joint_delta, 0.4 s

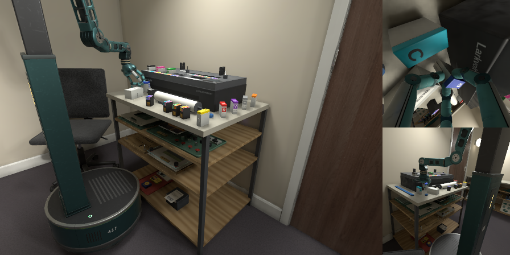R joints -34 4 82 -1 -86 79, 413 110 854, 47 -46 -76, 54 -53 65, 19, tips 0 -12 150, 19 11 152, -17 10 152. Torso joints 829. Base. Camera -183 -1149 1107, 58 71 -38, 78 -63 2

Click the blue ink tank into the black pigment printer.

R499496550499454501484t500509495i479490488m521490488 B500500500
